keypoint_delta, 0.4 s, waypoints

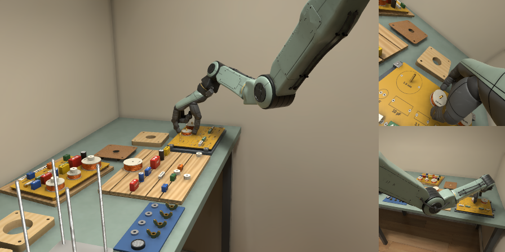R -16 462 1400, 0 100 0, -96 0 28, 28, tips 20 23 149, 20 89 150, 8 52 89, -13 49 79. Camera 503, 0 30 95, 100 1 0

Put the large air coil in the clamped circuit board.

R500453500504500498496500501t500500500i500499500m500500500r500500499
